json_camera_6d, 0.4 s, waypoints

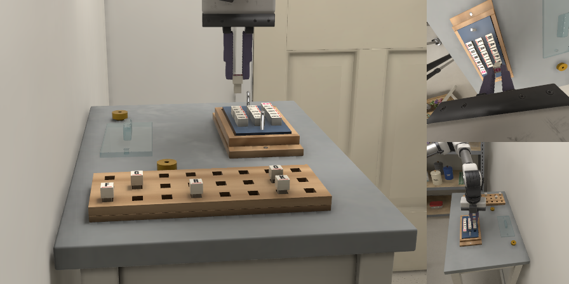R 38 -113 1049, 0 95 30, -100 0 0, 15. Base. Camera 1168, 0 -95 -30
{"arm": {"position": [0.038, -0.113, 1.049], "rotation": [0.005, 0.298, -0.955, -1.000, 0.004, -0.005], "gripper": 0.015}, "base": [0.000, 0.000, 0.000]}

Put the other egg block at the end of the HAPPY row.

{"arm": {"position": [0.036, -0.096, 1.076], "rotation": [0.114, 0.300, -0.947, -0.994, 0.030, -0.110], "gripper": 0.000}, "base": [0.000, 0.000, 0.000]}
